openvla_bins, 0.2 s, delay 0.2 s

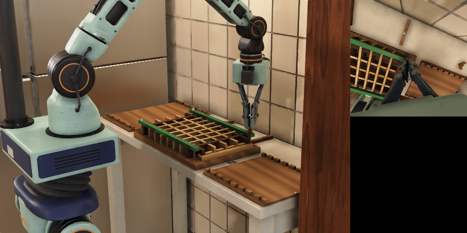R 222 16 1650, 3 95 30, 93 8 -35, 3. Base. Camera 590, -3 -96 -29

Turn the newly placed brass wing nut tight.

128 128 128 129 208 152 0 128 128 128
